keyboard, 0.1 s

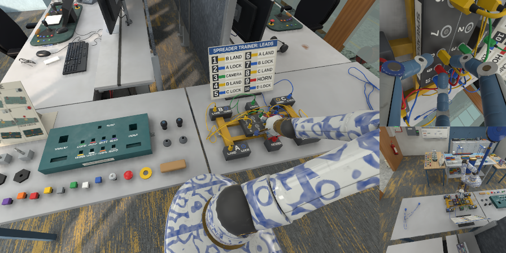R 391 693 507, 12 77 63, 15 -64 76, 27, tips 0 -25 148, 17 10 147, -17 10 147. Base. Camera 1585, 0 81 58, 100 0 0

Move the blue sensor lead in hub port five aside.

> a1 r20 s6 x3
